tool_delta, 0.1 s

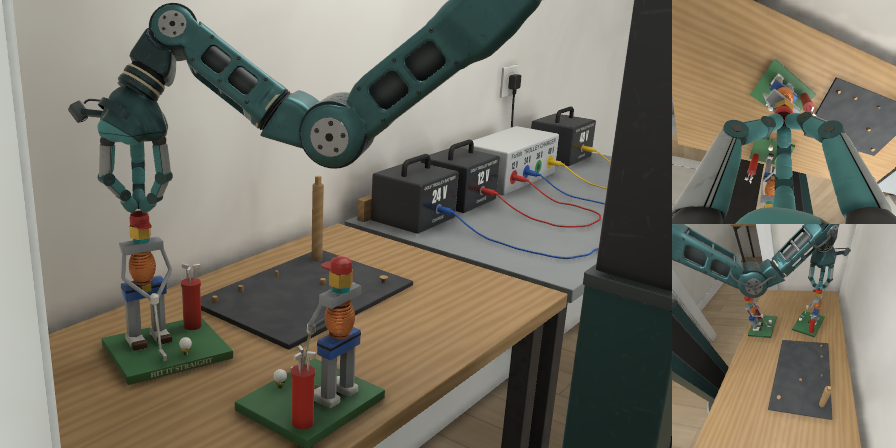R -273 370 1101, 0 100 0, 77 0 64, 5, tips 0 -10 153, 9 5 153, -10 6 152. Camera 606, 1 34 94, 100 -2 0

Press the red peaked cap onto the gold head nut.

R500500500500500500495t500501500i499500500m501499500
